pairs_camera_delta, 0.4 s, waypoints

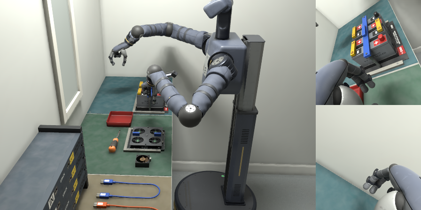R -235 -248 1923, -7 89 45, -99 -10 5, 44, tips 15 17 124, 24 76 125, 6 76 125, -10 40 66, -21 39 59. L -25 -26 1679, 0 89 45, 24 44 -87, 27, tips 15 -26 124, 24 -68 125, 6 -67 125, -10 -40 66, -21 -39 60. Base. Camera 874, 0 -90 -45

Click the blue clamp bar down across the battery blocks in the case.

done
